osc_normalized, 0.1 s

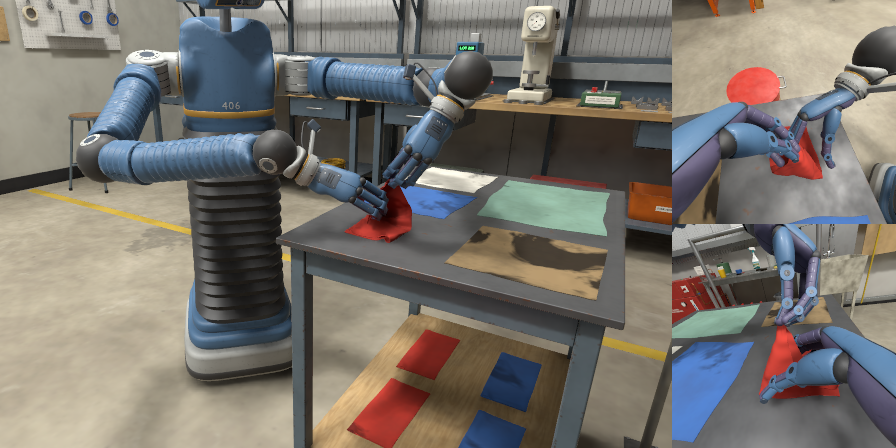R 827 248 840, -41 67 -62, 85 52 0, 43, tips 15 13 144, 23 70 142, 6 71 142, -11 71 137. L 877 276 915, -56 -28 -78, -77 51 38, 0, tips 14 -39 144, 23 -46 142, 6 -50 143, -11 -42 137. Camera 1753 -79 1141, -91 25 -34, 26 97 2

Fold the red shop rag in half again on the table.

[0.003, -0.004, 0.003, -0.019, 0.046, -0.074, 0.42, 0.001, 0.011, 0.001, 0.000, -0.011, 0.000, 0.000, -0.011, 0.000, 0.000, -0.008, 0.000, 0.006, 0.001, -0.001, 0.005, 0.005, -0.007, 1.00, 0.000, 0.000, 0.000, 0.000, 0.000, 0.000, 0.000, 0.000, 0.000, 0.000, 0.000, 0.000]
